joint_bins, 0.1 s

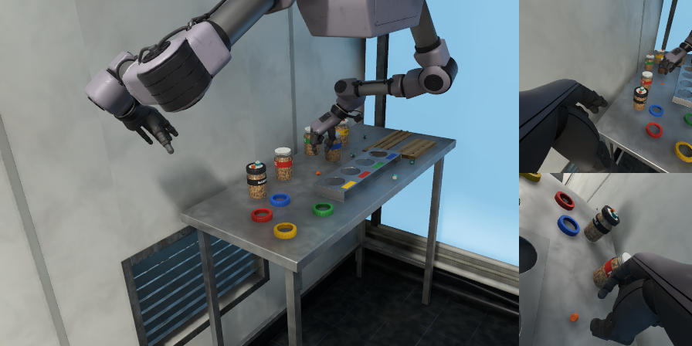R joints -22 21 105 51 -53 -69, 328 -297 101, 18 -6 -98, 54 84 4, 16, tips 15 24 124, 22 68 126, 5 43 74, -11 40 66, -27 38 59. L joints -15 64 116 100 -61 -18, 351 331 321, -32 -38 -87, -77 64 0, 96, tips 15 12 123, 26 -105 124, 5 -106 125, -16 -106 122, -40 -102 103. Torso joints 742. Base. Camera -558 982 687, 63 -67 -39, -75 -66 -7

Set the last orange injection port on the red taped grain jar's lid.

129 130 124 137 127 111 41 128 127 129 129 131 129 128 128 128 128 128 128 128 128 128 128 128 128 128 128 128 255 128 128 128 128 128 128 128 128 128 128 128 128 128 128 128 128 128 128 128
